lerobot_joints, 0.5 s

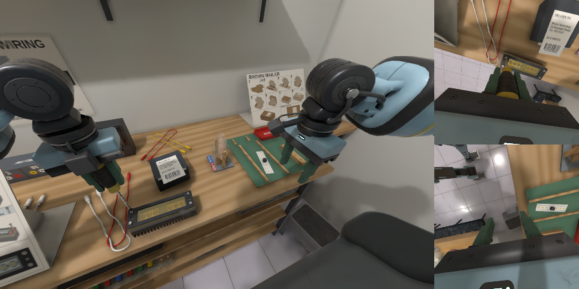R joints 133 71 -85 132 -72 101 -27, 354 -302 191, 0 0 -100, 100 -1 0, 55. L joints 127 32 -83 104 102 -100 -100, 468 124 199, 0 0 -100, 11 -99 0, 29. Torso joints 407. Base. Head -21 39. Camera 193 -31 473, 72 -28 -63, -36 -93 0
{"right_j1.pos": 133.0, "right_j2.pos": 71.1, "right_j3.pos": -85.1, "right_j4.pos": 132.1, "right_j5.pos": -71.9, "right_j6.pos": 101.2, "right_j7.pos": -26.6, "right_grip.pos": 50, "left_j1.pos": 127.4, "left_j2.pos": 32.3, "left_j3.pos": -83.2, "left_j4.pos": 104.0, "left_j5.pos": 102.4, "left_j6.pos": -99.8, "left_j7.pos": -100.4, "left_grip.pos": 26, "t1.pos": 406.7, "forward.pos": 0.0, "left.pos": 0.0, "turn_left.pos": 0.0, "pan.pos": -21.1, "tilt.pos": 39.2}

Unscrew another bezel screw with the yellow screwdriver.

{"right_j1.pos": 133.1, "right_j2.pos": 71.1, "right_j3.pos": -85.1, "right_j4.pos": 132.0, "right_j5.pos": -71.8, "right_j6.pos": 101.3, "right_j7.pos": -26.6, "right_grip.pos": 50, "left_j1.pos": 125.1, "left_j2.pos": 31.9, "left_j3.pos": -81.1, "left_j4.pos": 104.3, "left_j5.pos": 100.7, "left_j6.pos": -101.2, "left_j7.pos": -133.8, "left_grip.pos": 0, "t1.pos": 406.4, "forward.pos": 0.0, "left.pos": 0.0, "turn_left.pos": 0.0, "pan.pos": -21.1, "tilt.pos": 39.2}
